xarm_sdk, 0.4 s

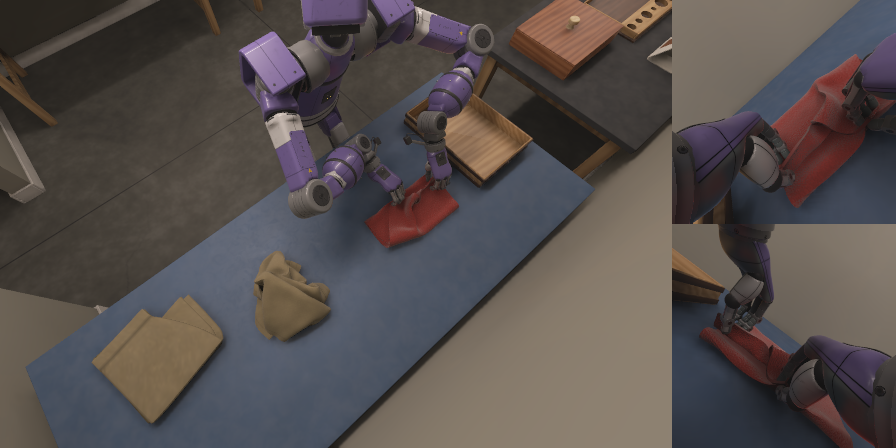R 403 -7 24, 38 4 -92, 92 10 38, 1, tips 16 43 121, 21 60 124, 4 60 124, -13 59 122. L 446 121 35, 0 0 -100, -97 24 0, 17, tips 15 -32 124, 21 -64 125, 4 -63 125, -12 -62 122. Base. Camera 698 -482 1059, -31 22 -92, 64 77 -3
right.set_servo_cartesian([403.1, -6.6, 23.8, 157.5, 0.0, 96.0])
right.set_gripper_position(13)
right.move_thumb(16.0, 43.4, 121.2)
right.move_index(20.9, 59.7, 124.3)
right.move_middle(3.8, 60.0, 123.7)
right.move_ring(-12.9, 59.2, 122.1)
left.set_servo_cartesian([446.4, 120.7, 34.8, 179.9, 0.0, -104.1])
left.set_gripper_position(149)
left.move_thumb(14.9, -31.6, 124.0)
left.move_index(20.9, -63.6, 125.1)
left.move_middle(4.1, -63.3, 125.3)
left.move_ring(-12.4, -62.0, 121.9)
base.move(0.0, 0.0, 0.0)

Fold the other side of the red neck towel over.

right.set_servo_cartesian([400.1, -7.0, 24.4, 157.5, 0.0, 96.0])
right.set_gripper_position(0)
right.move_thumb(20.1, 71.2, 105.8)
right.move_index(19.8, 40.3, 116.4)
right.move_middle(4.9, 51.5, 120.7)
right.move_ring(-12.9, 56.0, 121.9)
left.set_servo_cartesian([444.6, 121.2, 35.7, 179.9, 0.0, -102.9])
left.set_gripper_position(101)
left.move_thumb(15.0, -33.2, 124.7)
left.move_index(20.7, -61.2, 125.4)
left.move_middle(4.1, -57.6, 125.3)
left.move_ring(-12.5, -56.3, 121.9)
base.move(0.2, 0.0, 0.0)
